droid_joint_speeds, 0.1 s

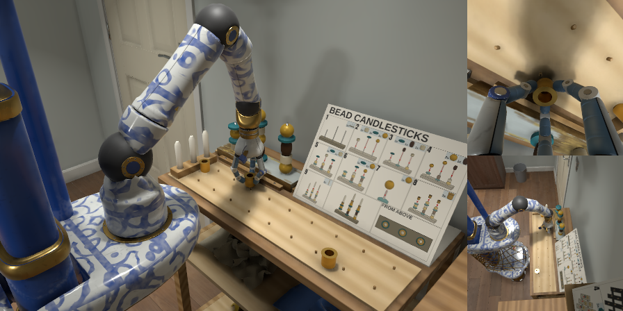R joints 13 40 27 112 -30 35 -60, 483 59 39, 0 0 -100, -6 100 0, 31, tips 0 -24 146, 20 12 146, -20 12 146. Torso joints 501. Base. Camera -252 -702 688, 58 66 -47, 74 -67 -4

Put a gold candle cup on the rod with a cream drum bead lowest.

[0.05, -0.09, 0.08, 0.01, 0.05, 0.09, -0.07, 0.89, 0.000, 0.000, 0.000, 0.000, 0.000, 0.000, 0.000, 0.000, 0.000, 0.001, 0.000, 0.000, 0.00]
